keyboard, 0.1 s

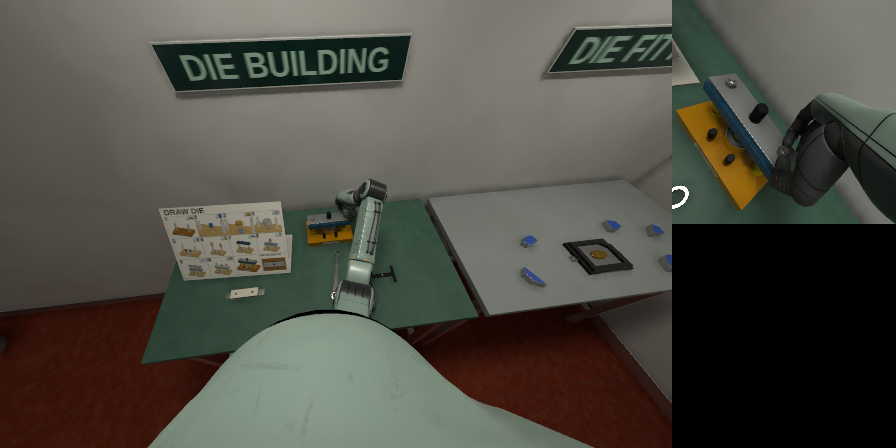R 40 735 618, 0 100 -1, -52 1 86, 5, tips 22 38 127, 24 73 130, 8 53 86, -13 49 78. Base. Head -6 52. Camera 846, 0 79 61, 100 0 0

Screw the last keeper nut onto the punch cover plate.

> z3 thumb -3 0 1 index 3 0 1
